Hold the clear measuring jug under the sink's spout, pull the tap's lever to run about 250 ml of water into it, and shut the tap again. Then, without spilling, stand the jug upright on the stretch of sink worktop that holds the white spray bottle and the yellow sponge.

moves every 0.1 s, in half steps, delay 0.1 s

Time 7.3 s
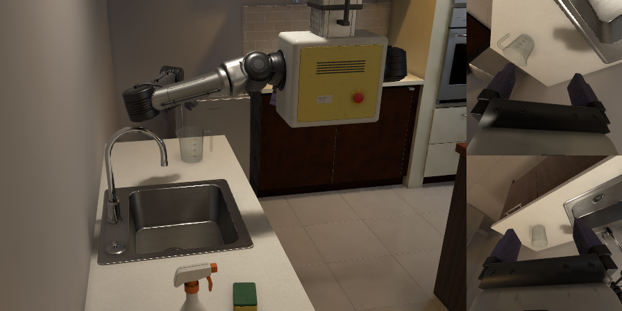C523 R547651744476597499488496401094e638623750 L448654711503592539424527441094e434612613

hold
R500494500 L500494500
R500482500e500482500 L500480500e500482500
R500464500e500464500 L500464500e500464500
R500452500e500454500 L500452500e500454500
R500448500e498452502 L500450500e500458500
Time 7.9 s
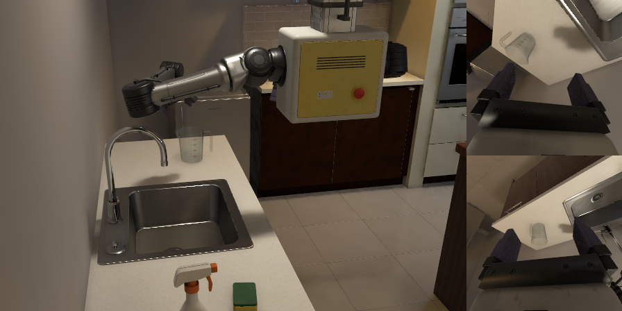C523 R547645744476597499488496401094e637619750 L448648711503592539424527441094e434609613

R500454500e498456502 L500454500e500460500
R498460500e500462500 L500462500e500462500
R500474500e502468498 L500474500e500460500
R500488500 Le500474500
hold
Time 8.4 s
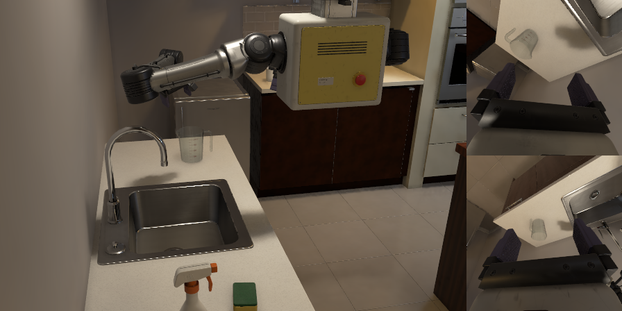C523 R547635744476597499488496401094e637608751 L448638711503592539424527441094e434598613

hold
hold
L500498500
hold
L500502498500498500500
L500506498502492498500
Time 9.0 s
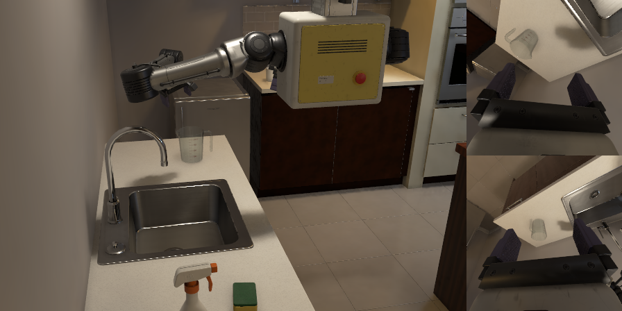C523 R547635744476597499488496401094e638607750 L449638711503592539424527441094e434597613

L500514496502484494500
L500520494504478490500
L502526490506472488500
L504532488506464486500
L506538488508458482500
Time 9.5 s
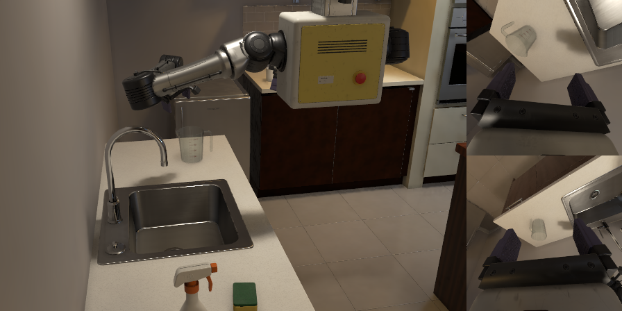C523 R547635744476597499488496401094e638607750 L449643709502591542439535429094e436602609

L508540488510452480500
L514544486510448476500
L518546488512446474500e536554470
L522546488514444470500e542556468
L528546488514440466500e548560468
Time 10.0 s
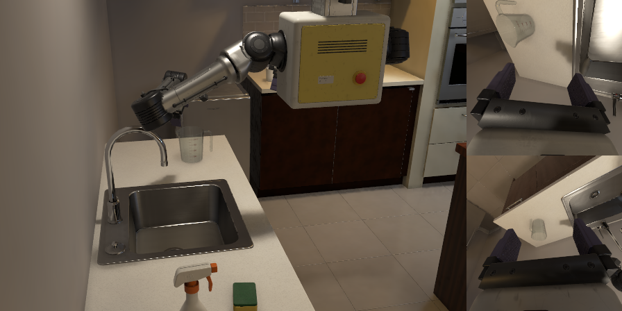C523 R547635744476597499488496401094e638607750 L452655706499586551485551415094e444615602

L534544490516438464500e554564470
L538542494516438462500e558564472
L542538494518440460500e564562474
L546534496518442458500e566558476
L548530498520442456500e568554478
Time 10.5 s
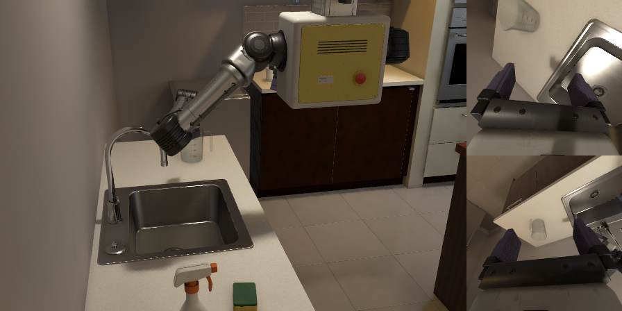C523 R547635744476597499488496401094e638607750 L462665704496578563549556433094e458632594

L550522502520444456500e570552483
L550518504520448456500e570548487
L548512506520452458500e568542490
L546508506518456458500e564538492
L542504506518460460500e562532494
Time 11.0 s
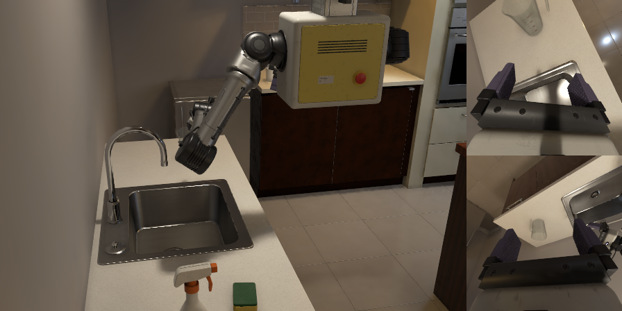C523 R547635744476597499488496401094e638607750 L475671705492568573591536477094e477645590

L538500508518464464500e556528496
L536498508516470468500e550524498
L530498508512476474500e542520500
L524496506510480478500e536514500
L518496504508484482500e528510498
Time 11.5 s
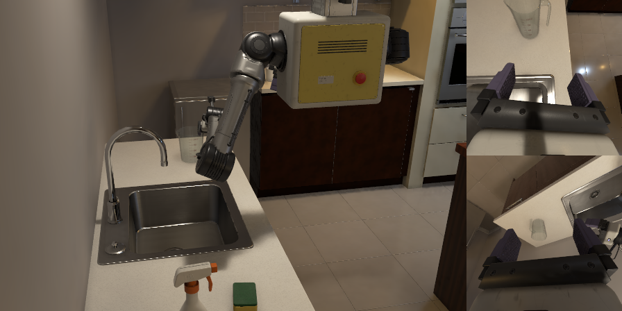C523 R547635744476597499488496401094e638607750 L484671707489560579599508508094e491652589

L512498502506490488500e518506498
L506498502504494494500e508504498
hold
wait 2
R500500498
R496500492494500504500
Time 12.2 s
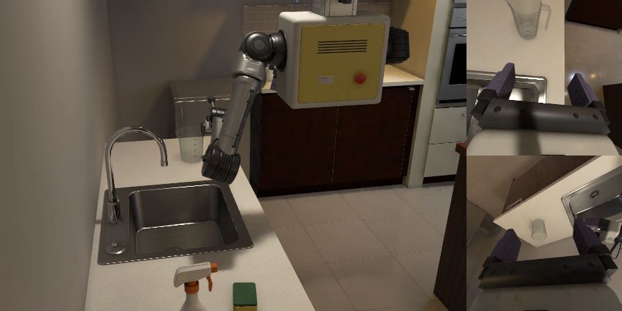C523 R547635744476597499488496401094e638607750 L486670708488557581599500515094e496654589

R490498482486498510500
R482496472478498518500
R476490462470498524500
R472484454462498530500e510536486
R470474450454500538500e514544480
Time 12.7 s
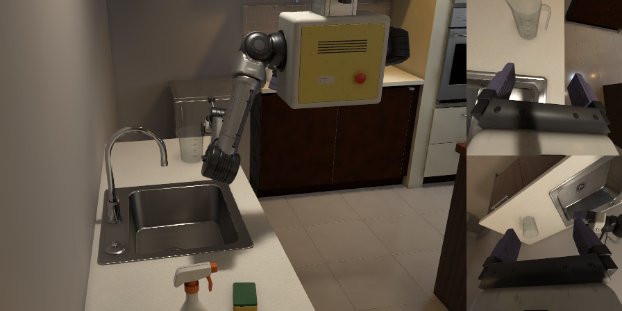C523 R543634738465592484491480403094e638613749 L486670708488557581599500515094e495654589

R468460452448504544500e518552474
R470444458442508550500e520558470
R474428470436512554500e522564464
R484414488430518557500e524568456
R496404514424526561500e526570448
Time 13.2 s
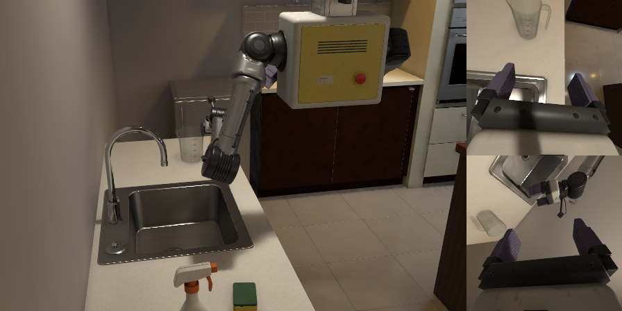C523 R536622727433554450505435424094e643626742 L486670708488557581599500515094e495654589

R514402544420532561500e530574440
R533408574418540559500e532572434
R553422606416546557500e535570428
R577446633412552553500e535568422
R601480651408556547500e537566416
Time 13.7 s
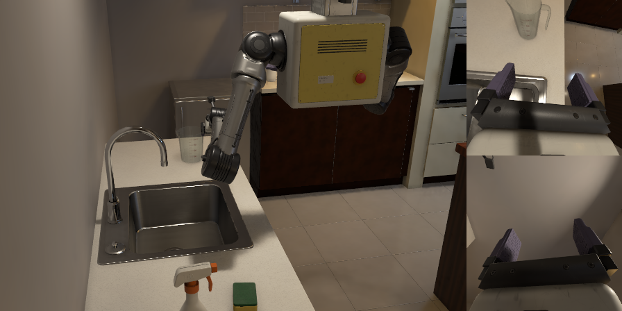C523 R541598741410474466534409478094e651644727 L486670708488557581599500515094e495654589

R623518657408558541500e539560410
R641556655406558535500e539552406
R653592641406556529500e537546404
R659624617406552523500
R661648591408548517500
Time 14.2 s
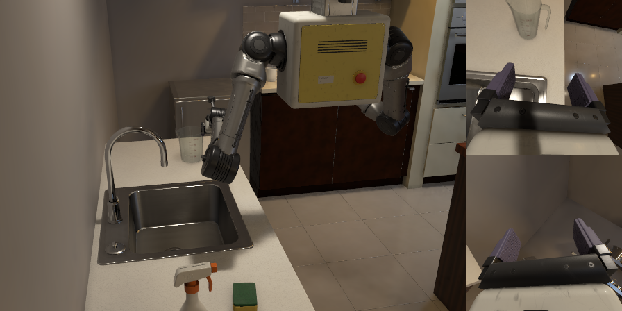C523 R574605780428449547566429524094e661658704 L486670708488557581599500515094e495654589

R658660559410544513500e535524408
R650664529414538511500e529520408
R636662499420530509500e527514414
R624650479426526507500e529506422
R608636461432522508500e527502428
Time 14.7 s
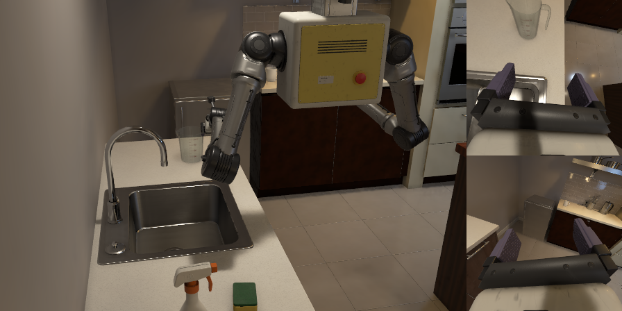C523 R613646793458500591585465540094e672663681 L486670707488557581599500515094e495654589

R592618451438516508500e522498436
R578600445446512506500e520496444
R562578446456508506500e516494454
R548560452464506506500e514496462
R538546460472504504500e510496472
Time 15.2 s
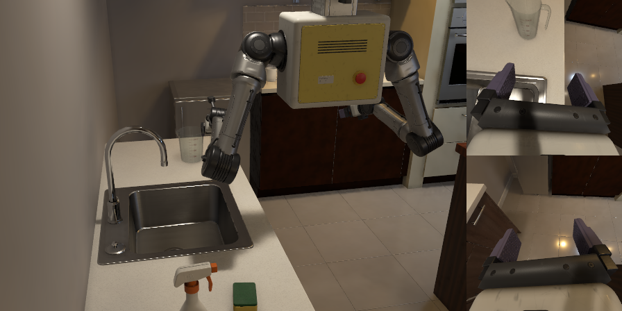C523 R637675780468545583591492540094e678662665 L486670708488557581599500515094e495654589

R526530470480502502500e508496480
R514516482488502502500 L500500500
R504506494
hold
hold
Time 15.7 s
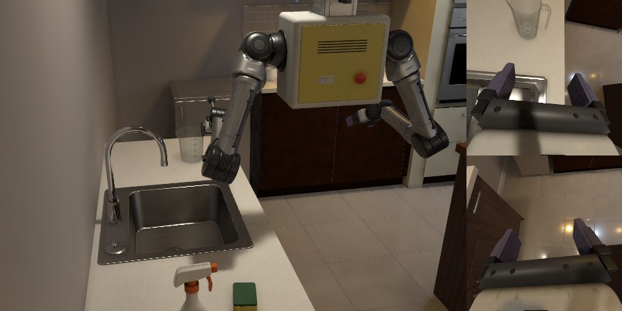C523 R643682773468557576592500538094e680662660 L486670708488557581599500515094e496654589

R500500500
hold
B508500501
B522500503
B538500505
B550500507
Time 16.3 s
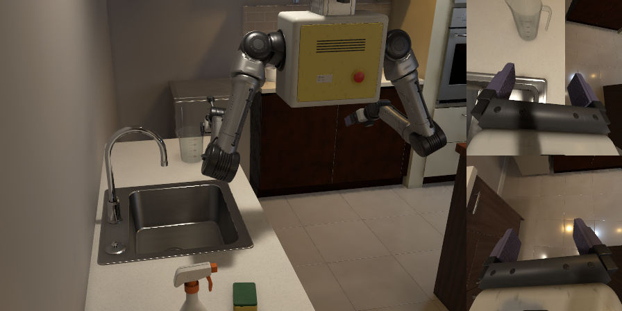C523 R641682779468557576592500539094e679662664 L485670712487558581599500516094e495654592

B555500507
B553499507
B544499506
B530499504
B514500502
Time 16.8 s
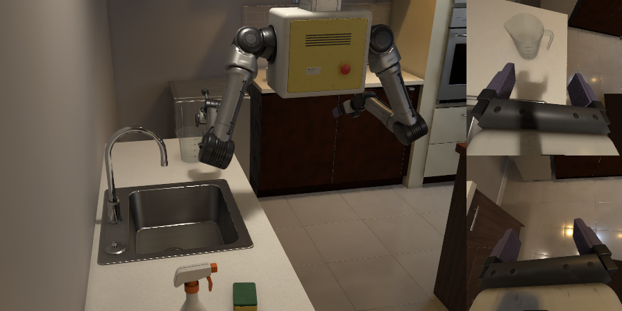C523 R632682807466557575591500541094e673662692 L478670736485557581598500518094e491654616

hold
hold
hold
hold
hold
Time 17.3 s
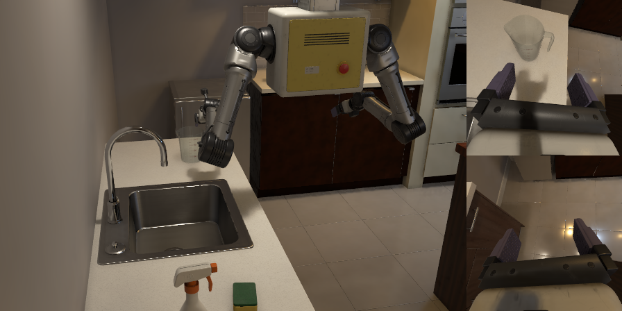C523 R632682808466557575591500541094e672662696 L477670737485557581598500518094e490654619

hold
hold
E494499
E476498
E446495
E412492
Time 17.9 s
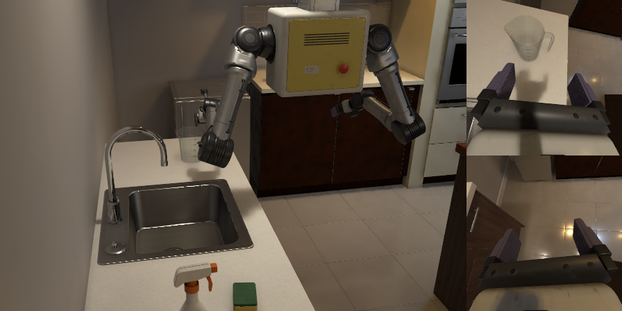C523 R632682808466557575591500541094e672662696 L477670737485557581598500518094e490654619

E382489
E360486
E349485
E349485
E361487
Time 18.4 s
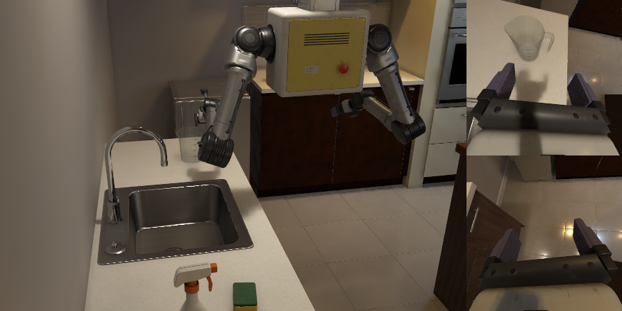C523 R632682808466557575591500541094e672662696 L477670737485557581598500518094e490654619

E385489
E417492
hold
hold
hold
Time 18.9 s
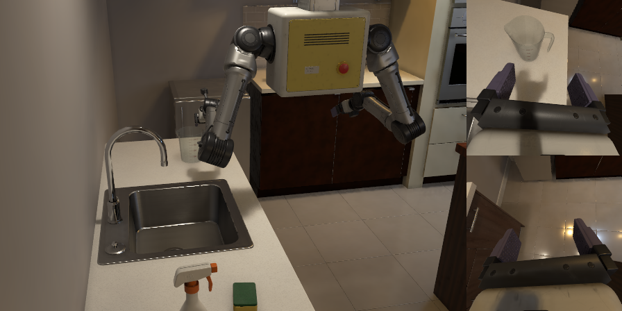C523 R632682808466557575591500541094e672662696 L477670737485557581598500518094e490654619

hold
hold
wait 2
L501506509500492500500
L501512520500482500496
L504520534499474497500
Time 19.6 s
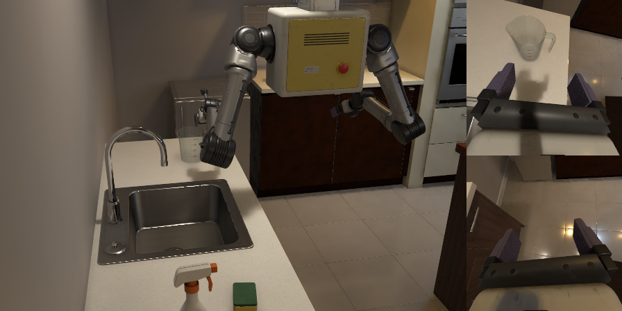C523 R631682808466557575591500541094e672662696 L477671738482557580598500522094e492655620

L503524542499468497493
L502524544499462497500
L504526545498462499490
L506526545498462499500
L505526543499462497497
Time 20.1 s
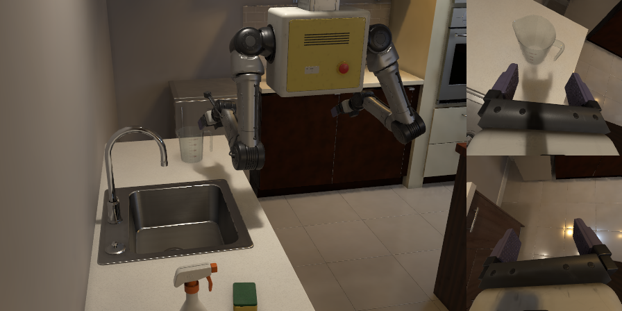C523 R632682808466557575591500541094e672662696 L478677749460559570586499551084e517667638

L505526543499460497500e588506587
L503526540498464499500e549504571
L503514525500478500500e497506533
L499504508500492500500e458508498
Le438508484
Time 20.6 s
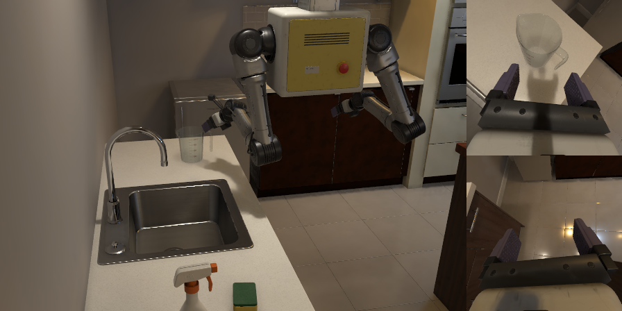C523 R632682808466557575591500541094e672662696 L479683759443560556569498572081e533670657

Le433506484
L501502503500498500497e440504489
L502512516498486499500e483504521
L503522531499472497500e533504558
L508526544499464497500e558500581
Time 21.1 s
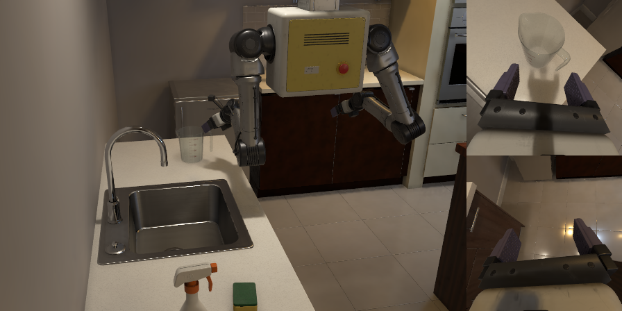C523 R631682808466557575591500541094e672662696 L479684760439560551564499577081e520671656

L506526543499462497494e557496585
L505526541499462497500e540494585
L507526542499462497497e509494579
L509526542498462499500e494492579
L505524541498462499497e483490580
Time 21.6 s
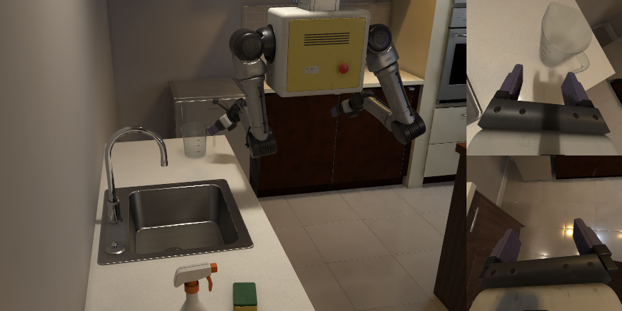C523 R632682808466557575591500541094e672662696 L480692772427562527533498594070e530670677

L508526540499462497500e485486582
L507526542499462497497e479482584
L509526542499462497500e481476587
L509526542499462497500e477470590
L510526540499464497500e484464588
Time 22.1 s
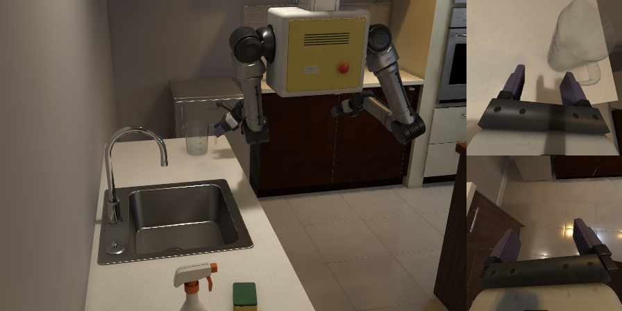C523 R632682808466557575591500541094e672662696 L482699783422563499498499600064e526666699

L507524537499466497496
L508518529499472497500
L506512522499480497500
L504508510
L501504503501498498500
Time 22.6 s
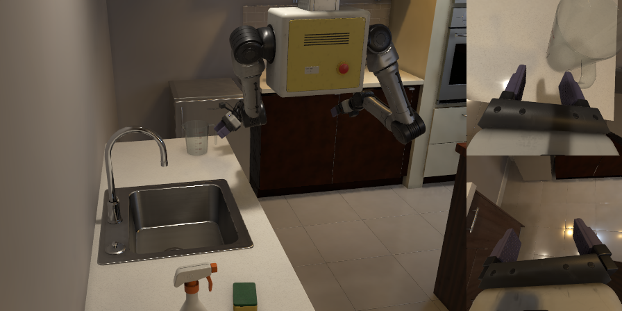C523 R632682808466557575591500541094e672662696 L484704791426564479473500596060e523656720

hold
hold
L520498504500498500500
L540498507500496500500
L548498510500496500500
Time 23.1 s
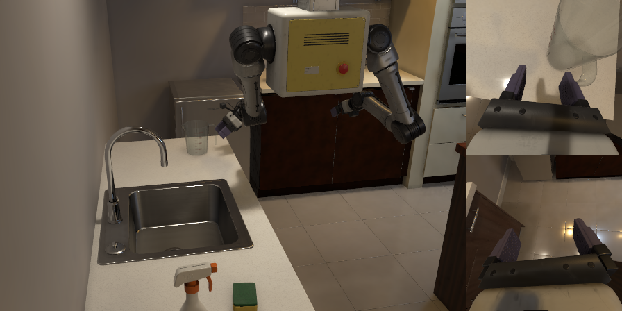C523 R631682808466557575591500541094e672662696 L487704791426564479472500596060e524655721

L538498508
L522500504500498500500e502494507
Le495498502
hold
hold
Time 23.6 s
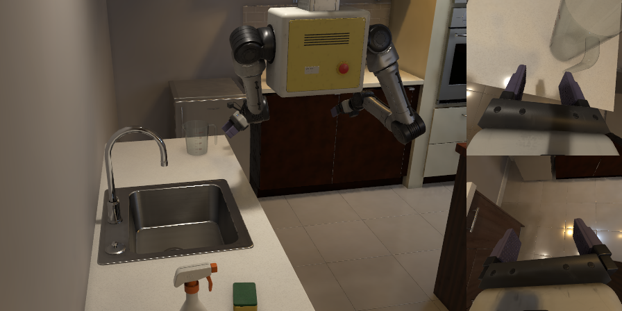C523 R632682808466557575591500541094e672662696 L494704793427564477470500596060e527653724

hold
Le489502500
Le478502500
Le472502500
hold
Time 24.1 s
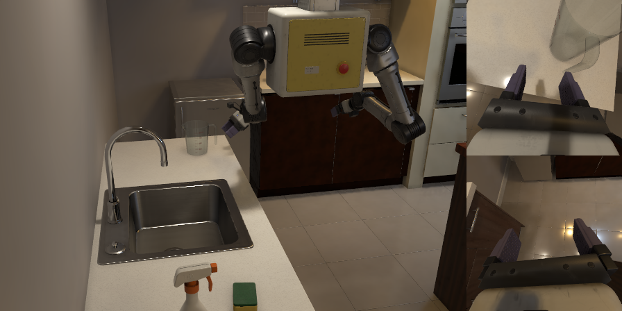C523 R632682808466557575591500541094e672662696 L494704793427564477470500596060e525653724

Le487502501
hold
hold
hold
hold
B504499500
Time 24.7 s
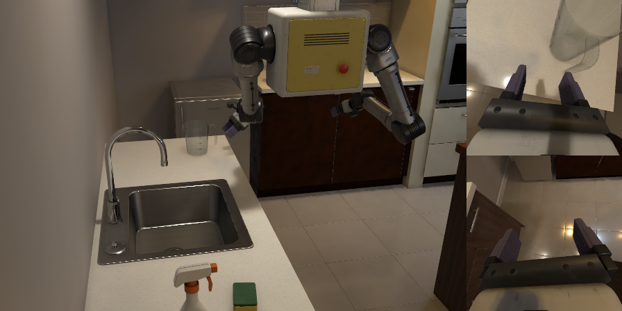C523 R632682808466557575591500541094e672662696 L494704793427564477470500595060e521653724

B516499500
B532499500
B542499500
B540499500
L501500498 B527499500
